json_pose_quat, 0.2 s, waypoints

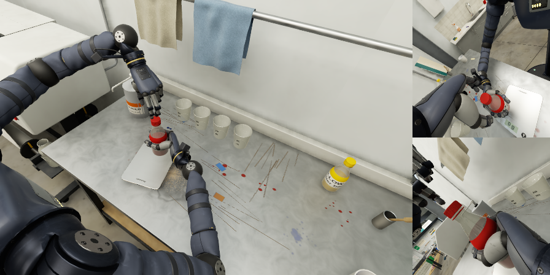R 490 44 159, -33 94 -3, 94 34 3, 26, tips 16 19 122, 20 65 123, 4 54 123, -12 61 120, -27 75 109. L 498 36 299, 0 -1 -100, 33 95 -1, 66, tips 15 -6 124, 24 -87 125, 6 -87 125, -10 -40 66, -21 -39 59. Camera 107 -422 781, 59 34 -73, 53 -84 4
{"right": {"position": [0.490, 0.044, 0.159], "rotation": [0.564, -0.406, -0.591, -0.409], "gripper": 0.026, "thumb": [0.016, 0.019, 0.122], "index": [0.020, 0.065, 0.123], "middle": [0.004, 0.054, 0.123], "ring": [-0.012, 0.061, 0.120], "little": [-0.027, 0.075, 0.109]}, "left": {"position": [0.498, 0.036, 0.299], "rotation": [0.002, -0.165, -0.986, 0.003], "gripper": 0.066, "thumb": [0.015, -0.006, 0.124], "index": [0.024, -0.087, 0.125], "middle": [0.006, -0.087, 0.125], "ring": [-0.010, -0.040, 0.066], "little": [-0.021, -0.039, 0.059]}}

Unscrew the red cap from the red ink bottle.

{"right": {"position": [0.487, 0.069, 0.159], "rotation": [0.573, -0.387, -0.606, -0.392], "gripper": 0.011, "thumb": [0.018, 0.060, 0.108], "index": [0.020, 0.047, 0.119], "middle": [0.004, 0.045, 0.119], "ring": [-0.012, 0.057, 0.119], "little": [-0.027, 0.071, 0.109]}, "left": {"position": [0.498, 0.040, 0.293], "rotation": [0.000, -0.199, -0.980, -0.001], "thumb": [0.015, -0.007, 0.124], "middle": [0.006, -0.088, 0.125], "ring": [-0.010, -0.040, 0.067], "little": [-0.021, -0.039, 0.060]}}
